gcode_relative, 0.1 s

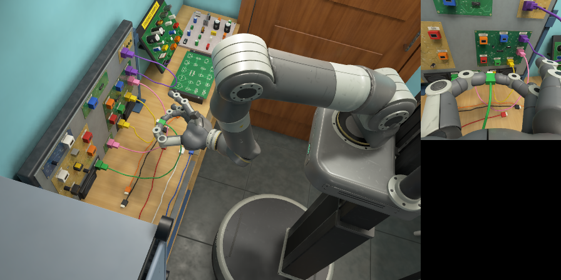R 596 49 1066, 97 -13 -20, -14 -99 0, 11, tips 0 -19 157, 30 95 176, 0 15 159, -30 95 176. Base. Camera 342 651 1946, 8 -56 -83, -95 -31 11

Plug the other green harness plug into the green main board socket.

G91 G1 X-8.9 Y-7.7 Z-9.8 A-0.5 B1.5 C-0.5 S0.0
